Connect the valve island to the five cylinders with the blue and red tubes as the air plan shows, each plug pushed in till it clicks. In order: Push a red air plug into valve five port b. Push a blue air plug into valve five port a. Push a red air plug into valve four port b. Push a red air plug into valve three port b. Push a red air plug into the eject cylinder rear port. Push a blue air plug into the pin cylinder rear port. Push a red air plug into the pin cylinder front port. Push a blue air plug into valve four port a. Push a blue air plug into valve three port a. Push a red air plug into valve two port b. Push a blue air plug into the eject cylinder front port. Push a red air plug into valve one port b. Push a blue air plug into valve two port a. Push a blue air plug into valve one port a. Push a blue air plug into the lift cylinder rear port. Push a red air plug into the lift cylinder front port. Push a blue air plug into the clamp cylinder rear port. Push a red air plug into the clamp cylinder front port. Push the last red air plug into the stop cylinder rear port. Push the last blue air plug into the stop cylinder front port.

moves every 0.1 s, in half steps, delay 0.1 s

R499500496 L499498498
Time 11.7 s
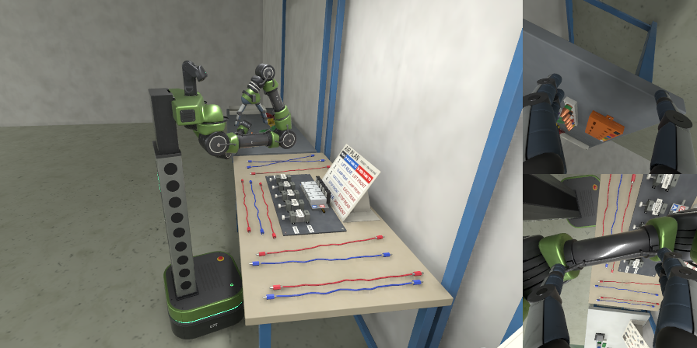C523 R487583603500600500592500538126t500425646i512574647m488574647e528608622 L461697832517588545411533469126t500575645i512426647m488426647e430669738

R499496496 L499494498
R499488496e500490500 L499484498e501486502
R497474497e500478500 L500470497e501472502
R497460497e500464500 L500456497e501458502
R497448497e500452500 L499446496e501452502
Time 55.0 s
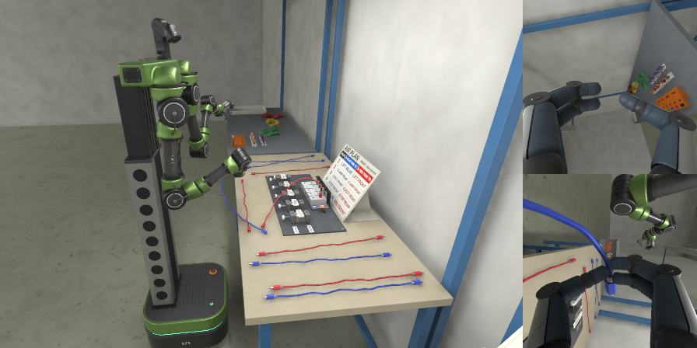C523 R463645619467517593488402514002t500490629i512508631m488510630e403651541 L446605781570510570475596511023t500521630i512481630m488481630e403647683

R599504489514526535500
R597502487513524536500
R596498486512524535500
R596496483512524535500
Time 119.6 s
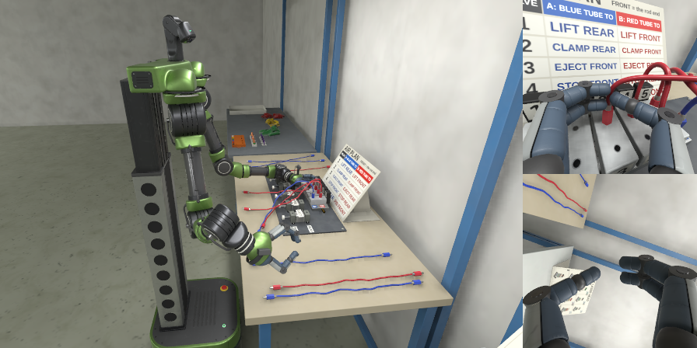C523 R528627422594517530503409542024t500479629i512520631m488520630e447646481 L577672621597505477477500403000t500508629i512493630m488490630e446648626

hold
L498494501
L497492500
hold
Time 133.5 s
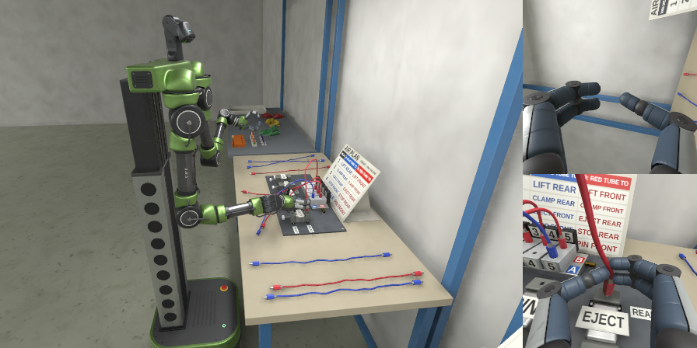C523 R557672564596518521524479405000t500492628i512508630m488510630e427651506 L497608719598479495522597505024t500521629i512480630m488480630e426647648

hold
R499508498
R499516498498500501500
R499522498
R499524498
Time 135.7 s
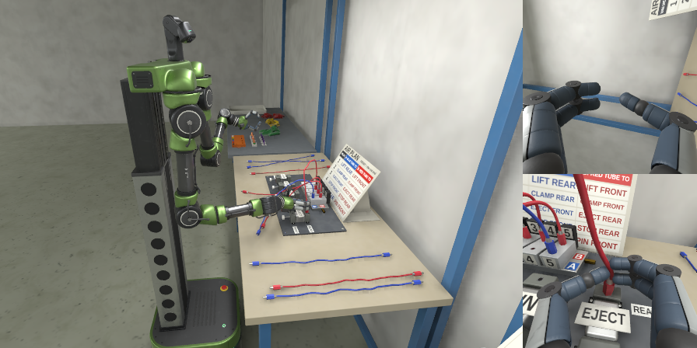C523 R557674564596519521525478405001t500491629i512508630m488510630e427651506 L497608719598479495522598505024t500521629i512480630m488480630e426647648

R476494494t500491501i500509501m500507501
R465494490500498503500t500494501m500505501
R449482486497494508500t500493500i500507500m500506500
R432472482493486517500t500496500i500504500
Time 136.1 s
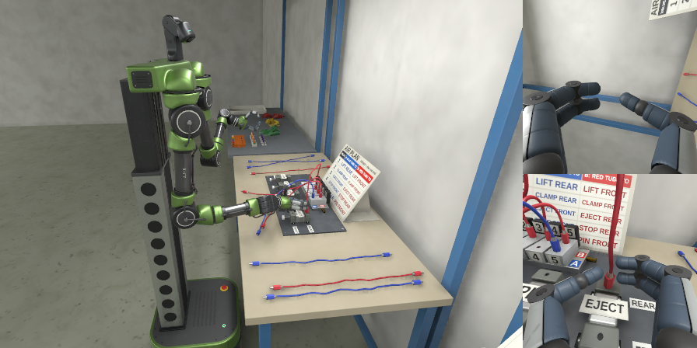C523 R553673564596519521525478406017t500483629i512516631m488516630e424651505 L497608719598479495522597505024t500521629i512480630m488480630e426647648

R419462480488482523500
R412458478485478529500
R408456476482478531500
R408456476482478531500
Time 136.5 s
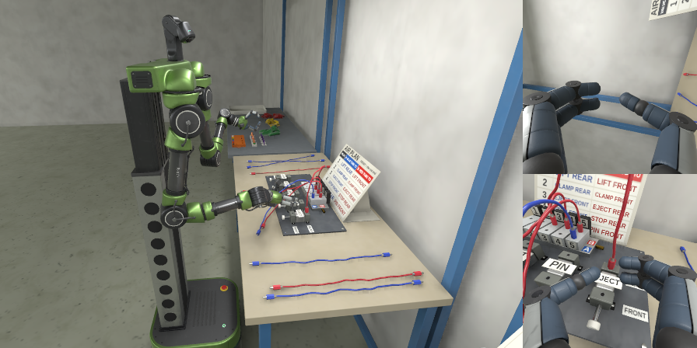C523 R538666561589535530539476411023t500479629i512520631m488520630e414649502 L497608719598479495522597505024t500521629i512480630m488480630e426647648

R407462475483480533500
R408468473483480533500
R407480472483478533500
R410490472482478531500
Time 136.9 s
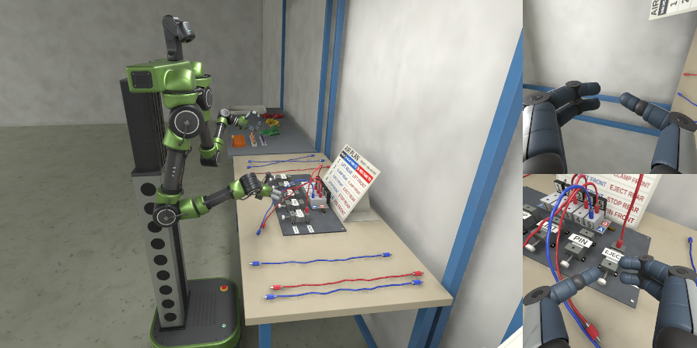C523 R521660557576554536555477420023t500479629i512520631m488520630e408647502 L497608719598479495522597505024t500521629i512480630m488480630e426647648

R416502472484480530500
R427508473485482529500
R442512479488486523500
R460510484492490515500
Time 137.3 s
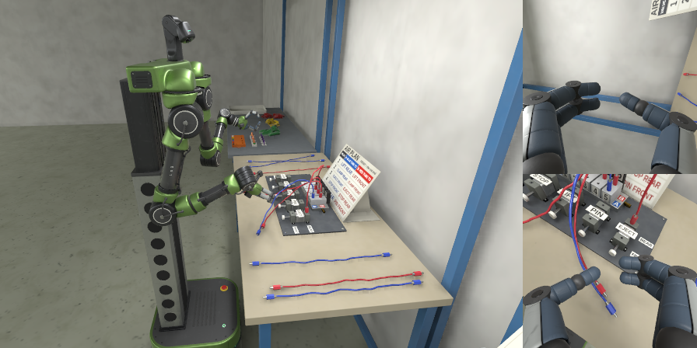C523 R507661552560570538567480429024t500479629i512520631m488520630e405646503 L497607719598479495522597505024t500521629i512480630m488480630e426647648

R477508491495494510500
hold
hold
hold
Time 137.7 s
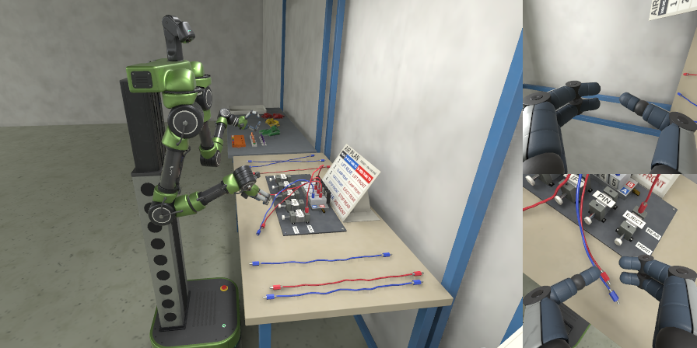C523 R503662551555574538571482432024t500479629i512520631m488520630e404646504 L497608719598479495522597505024t500521629i512480630m488480630e426647648

hold
R499496498 L499496498
R499488498e500490500 L499488498e500490500
R499476498e500476500 L497474497e500478500
R499462498e497462500 L497460497e499462498
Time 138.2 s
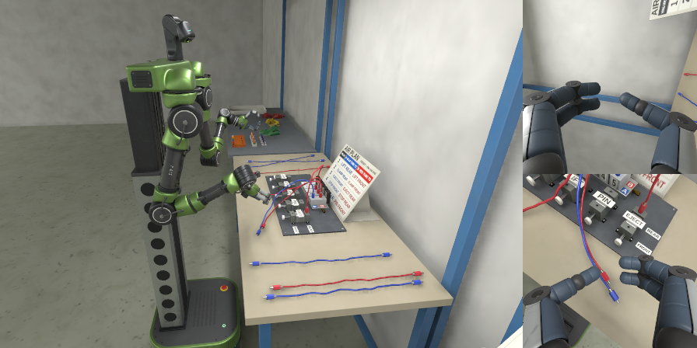C523 R503661551555575538571482432024t500479629i512520631m488520630e404646504 L497606719598479495522597505024t500521629i512480630m488480630e426646648

R497450497e500454500 L497448497e500454500
R497438497e503452500 L499438496e501448504
R499438496e504452502 L500438497e501448504
R500444497e503450500 L499442498e500448503
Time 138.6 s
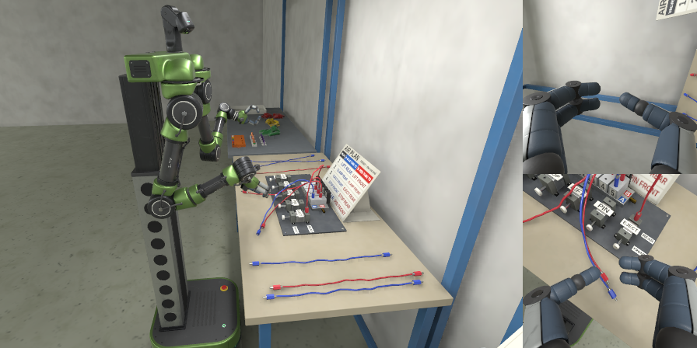C523 R503652551555575538571482432024t500479629i512520631m488520630e405638504 L497597719598479495522597505024t500521629i512480630m488480630e426639648

R500450497e500448500 L499446498e500448500
R499446498e500448500 L497444497e500448500
R499448498e499448498 L497448497e499450498
R499448498e499448498 L497448497e500450500
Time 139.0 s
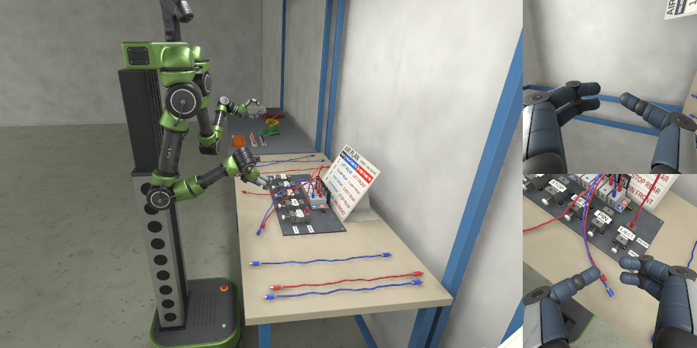C523 R503642551555575538571482432024t500479629i512520631m488520630e405629504 L497587719598479495522597505024t500521629i512480630m488480630e426629649

R499450498e499448498 L497448497e500450500
R499450498e497448500 L500448497e500450500
R497448497e500448500 L500446497e500450500
R497450497e498448501 L499448498e500450500
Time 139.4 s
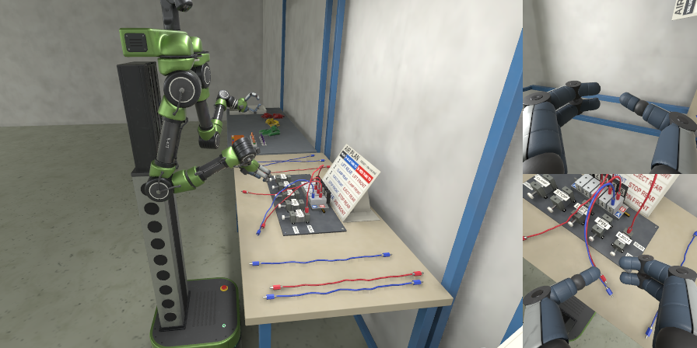C523 R503633551555575538571482432024t500479629i512520631m488520630e405620504 L497578719598479495522597505024t500521629i512480630m488480630e426620649

R497450497e498450501 L497448497e500450500
R499450498e500450500 L497448497e500450500
R500450497e500450500 L497448497e499450498
R500452497e497448500 L497452497e500450497
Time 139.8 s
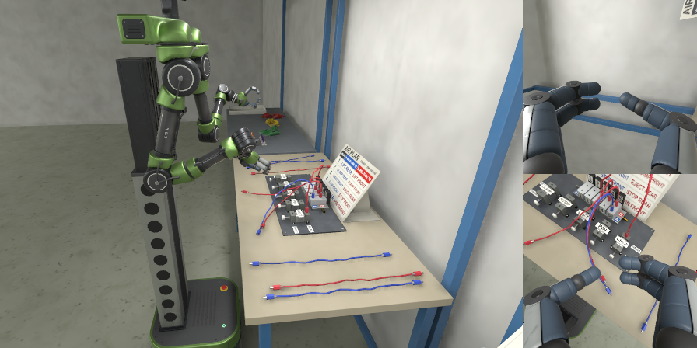C523 R503624551555575538571482432024t500479629i512520631m488520630e405611504 L497569719598479495522597505024t500521629i512480630m488480630e426611649

R500460497e494446500 L497460497e499452493
R497472497e493460498 L499472496e499464493
hold
hold
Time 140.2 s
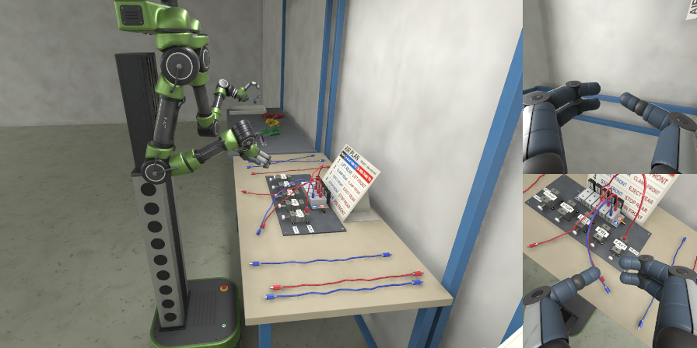C523 R503617551555575538571482432024t500479629i512520631m488520630e405602504 L497563719598479495522597505024t500521629i512480630m488480630e426602648

L499496498
hold
hold
hold
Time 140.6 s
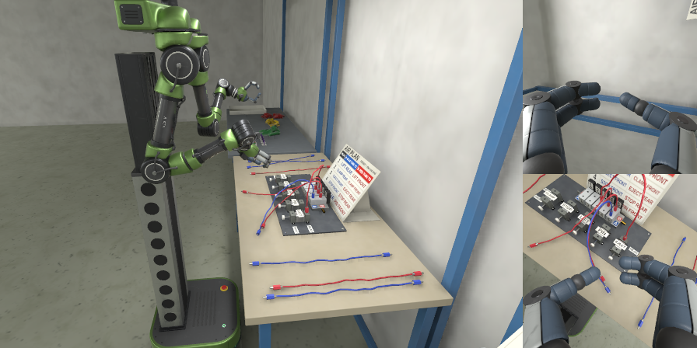C523 R503617551555575538571482432024t500479629i512520631m488520630e404601504 L497563719598479495522597505024t500521629i512480630m488480630e426602648

B500499502
B504493512
B511483528
B518473544
B522467555
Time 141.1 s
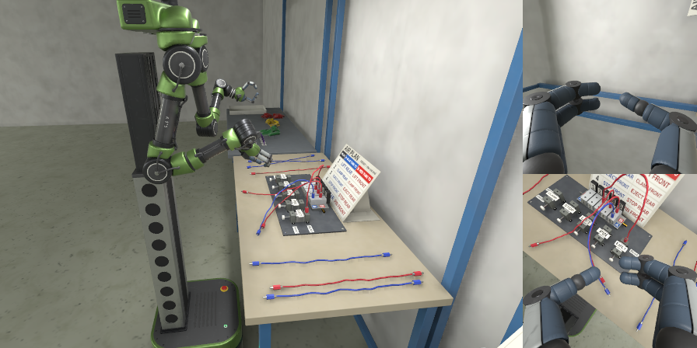C523 R504617552554574540574481435024t500479629i512520631m488520630e409601501 L491563721598478499522597506024t500521629i512480630m488480630e425602645

B524464559
B522467555
B518474544
B511484528
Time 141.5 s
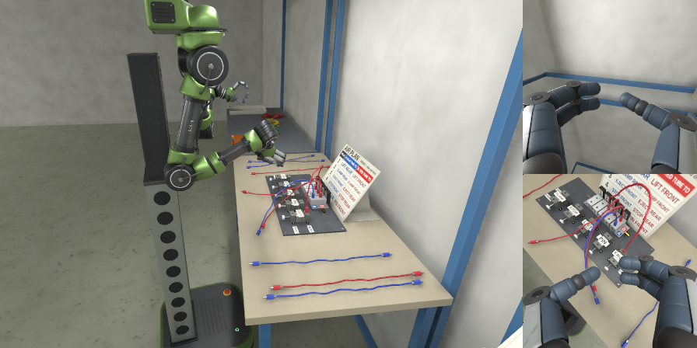C523 R518617554546575549584482448024t500479629i512520631m488520630e431601489 L478562717597479515520597510024t500521629i512480630m488480630e423602634

B504494511
hold
hold
hold
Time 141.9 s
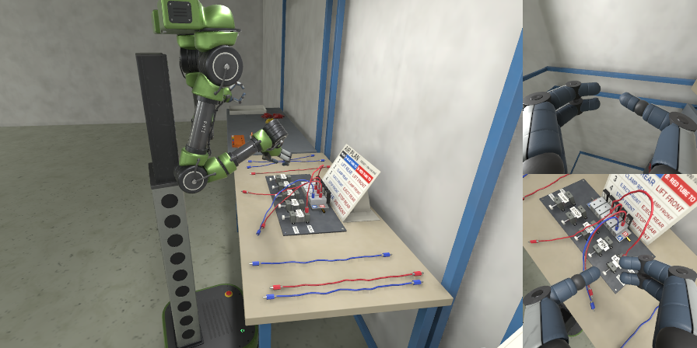C523 R522617557543575551586482453024t500479629i512520631m488520630e438601486 L473563718596479520519598511024t500521629i512480630m488480630e422602631

hold
hold
hold
R500500500
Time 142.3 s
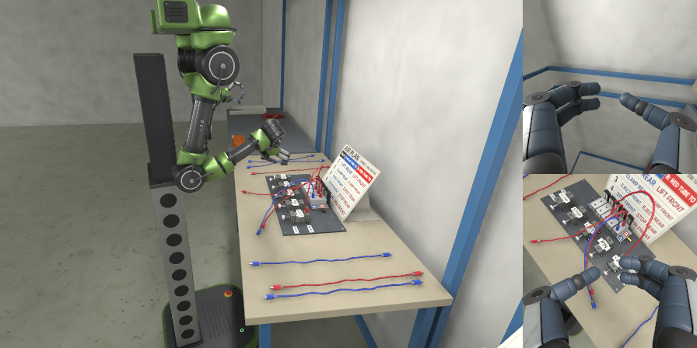C523 R521617557543575551586482452024t500479629i512520631m488520630e438601486 L472562718596479520520597511024t500521629i512480630m488480630e422602631

hold
hold
hold
hold
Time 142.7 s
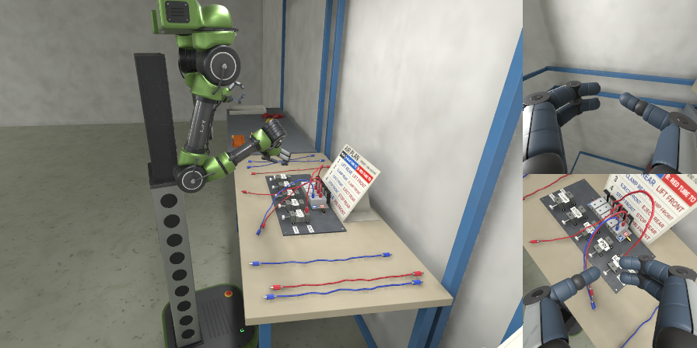C523 R521617557543575550586482453024t500479629i512520631m488520630e438601486 L472563718596479520520597511024t500521629i512480630m488480630e422602631

R492522491494498505500
R484546487487496509500
R472572482478494514500
R463588479472492516500
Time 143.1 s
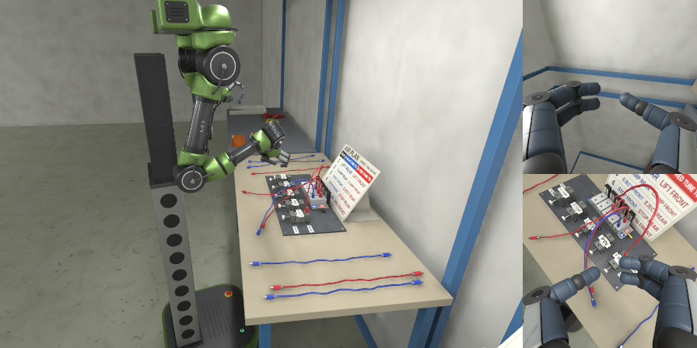C523 R520621556541577548587482454024t500479629i512520631m488520630e438601486 L472563718596479520520597511024t500521629i512480630m488480630e422602631

R461596476469490519500
R459600474469490519500
R459602474469490519500
R461602476468490517500
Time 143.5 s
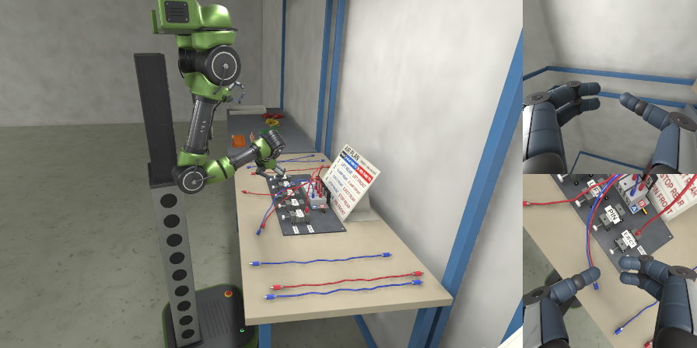C523 R513638552530589535591484462024t500479629i512520631m488520630e439601483 L472563718596479520520597511024t500521629i512480630m488480630e422602631

R461602476466490519500
R462602477466490519500
R463602476467490520500
R468602478469490519500
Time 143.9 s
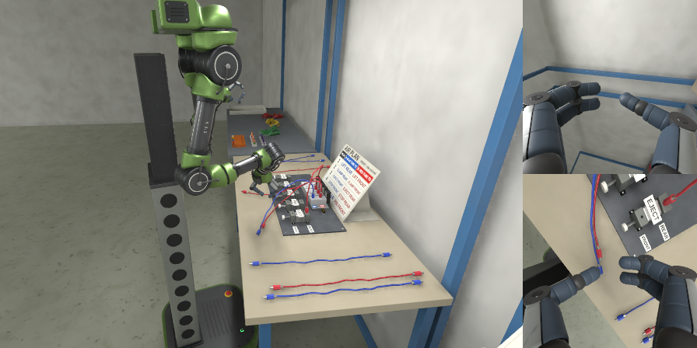C523 R506657548518597517595488470024t500479629i512520631m488520630e443602482 L472563718596479520520597511024t500521629i512480630m488480630e422602631

R472596479470490518500
R477586483473492515500
R483566486479494513500
R488546489485496510500
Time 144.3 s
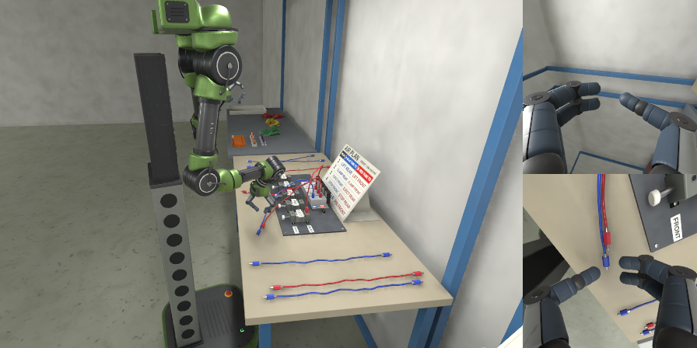C523 R500674544506600499597494478024t500479629i512520631m488520630e450604485 L472563718596479520520598511024t500521629i512480630m488480630e422602631

R492526494
R496510495497498503500
hold
hold
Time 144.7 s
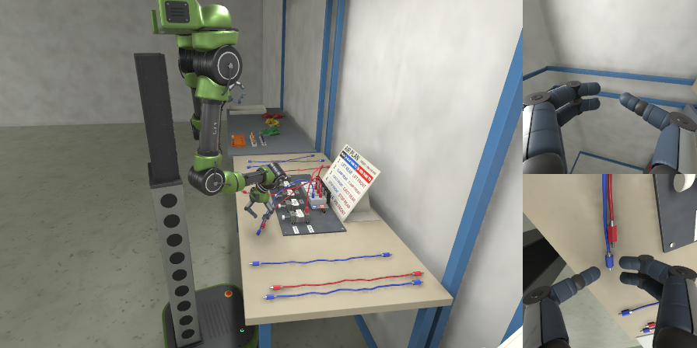C523 R499681543502600493598497480024t500479629i512520631m488520630e453605487 L472563718596479520520598511024t500521629i512480630m488480630e422602631

hold
hold
hold
R502500499
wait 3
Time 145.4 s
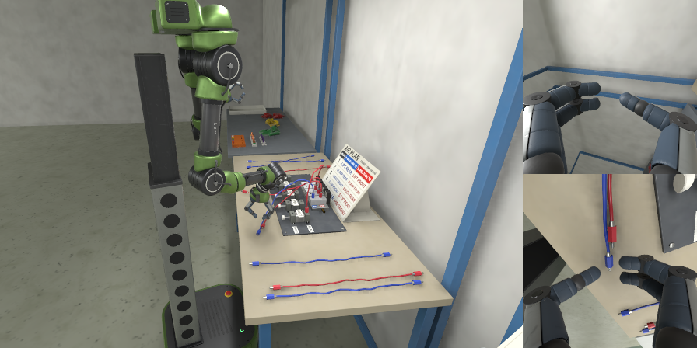C523 R499681543502600493598497480024t500479629i512520631m488520630e453605487 L472563718596479520520597511024t500521629i512480630m488480630e422602631

R496524483500502500500t500495500i500504500m500504500
R491548468500504500500t500494500i500506500m500506500
R489566462500506500500
R491566468
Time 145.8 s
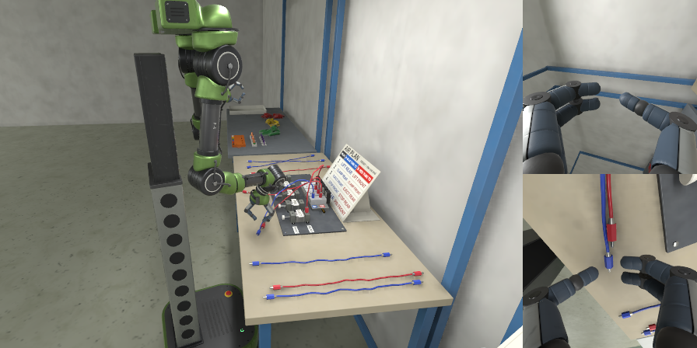C523 R499685541501600492598497479030t500476629i512523631m488523630e452605487 L472563718596479520520597511024t500521629i512480630m488480630e422602631

R495560478
R498550489t500504500i500495500m500496500
R499534496t500505500
R499520498t500505500i500495500m500495500
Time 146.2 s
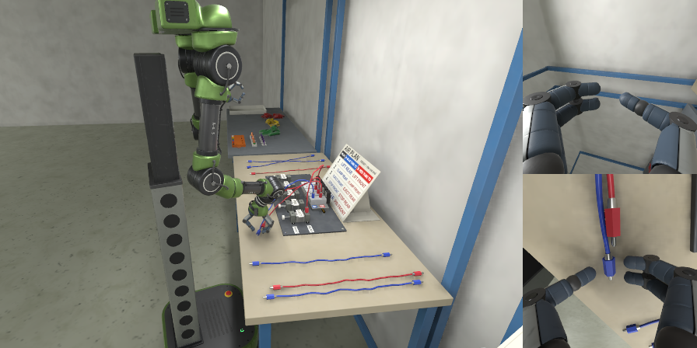C523 R497696537501600492597497478034t500474629i512525631m488525630e452605488 L472563718596479520520597511024t500521629i512480630m488480630e422602631

Rt500505500i500495500m500495500
Rt500504501i500495500m500495501
Rt500504501i500495500m500495500
Rt500503501i500495500m500495500
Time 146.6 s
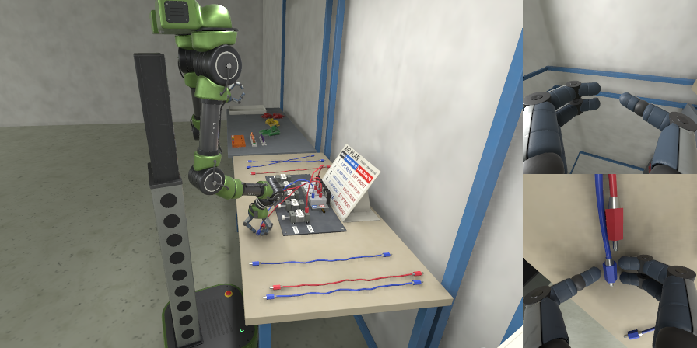C523 R497698537501600493597497478021t500481628i512518631m488519630e453605488 L472563718596479520520597511024t500521629i512480630m488480630e422602631

Rt500504501i500495500m500495500
Rt500501501i500498500m500495500
Rt500499501m500499500
R500502497t500502499i500497498m500498498
